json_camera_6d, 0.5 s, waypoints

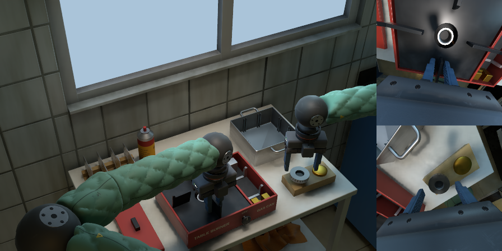R 336 121 1531, 1 76 65, 100 -1 0, 76. L 70 220 1421, 1 77 64, 88 -31 36, 22. Camera 1985, -1 -77 -64
{"right": {"position": [0.336, 0.121, 1.531], "rotation": [-0.007, -0.646, 0.763, 1.000, -0.013, -0.001], "gripper": 0.076}, "left": {"position": [0.070, 0.220, 1.421], "rotation": [-0.474, -0.560, 0.679, 0.880, -0.313, 0.357], "gripper": 0.022}}

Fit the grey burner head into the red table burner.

{"right": {"position": [0.336, 0.144, 1.552], "rotation": [-0.008, -0.645, 0.764, 1.000, -0.014, -0.001], "gripper": 0.036}, "left": {"position": [0.032, 0.171, 1.376], "rotation": [-0.471, -0.562, 0.680, 0.882, -0.312, 0.353], "gripper": 0.022}}
